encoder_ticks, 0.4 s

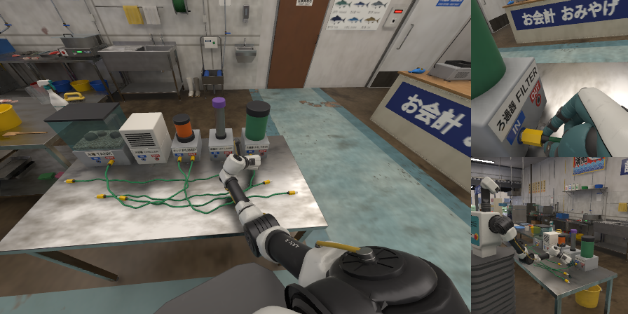R joints 32 1 55 -55 -67 141, 616 -378 47, 68 -26 -68, -35 -94 0, 0, tips 7 42 123, 15 60 127, 7 44 65, -10 42 58, -22 41 53. Torso joints 354. Base. Head -24 42. Camera 77 -36 660, 66 -30 -69, -41 -91 1
2410,2060,2674,1417,1283,3653,0,7,42,123,15,60,127,7,44,65,-10,42,58,-22,41,53,354,0,0,2048,1774,2526

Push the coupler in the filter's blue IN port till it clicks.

2432,2063,2640,1412,1307,3667,0,18,69,111,22,26,110,7,44,64,-10,43,56,-22,42,52,354,0,0,2048,1776,2526
